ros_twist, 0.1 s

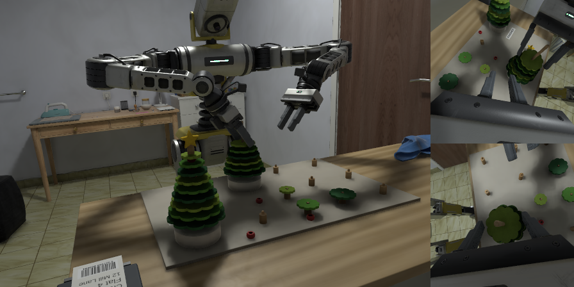R 400 -58 159, 1 55 -84, 100 -2 0, 82. L 462 57 196, 18 -68 -71, -97 -26 0, 29. Base. Camera 1219 -460 377, -91 34 -24, 37 93 -6

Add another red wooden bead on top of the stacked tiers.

right_twist: {linear: {x: 0.007, y: -0.021, z: 0.071}, angular: {x: 0.00, y: 0.00, z: 0.00}}
right_gripper: {position: 0.082}
left_twist: {linear: {x: 0.000, y: 0.000, z: 0.000}, angular: {x: 0.00, y: 0.00, z: 0.00}}
left_gripper: {position: 0.029}
cmd_vel: {linear: {x: 0.000, y: 0.000}, angular: {z: 0.00}}
